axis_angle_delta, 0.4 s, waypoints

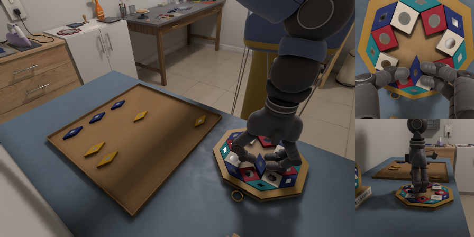R 733 6 32, 1 0 -100, -22 98 0, 20, tips 0 -22 158, 15 20 159, -15 22 160. Camera 1103 -26 461, -67 -38 -64, -46 89 -5

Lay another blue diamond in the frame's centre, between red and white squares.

position: 0.1 0.0 -0.7; rotation: -0.02 0.76 -0.65 0.8; gripper: 0.6; thumb: 0.0 0.5 -0.3; index: 0.0 -0.2 -0.1; middle: 0.0 -0.5 -0.2
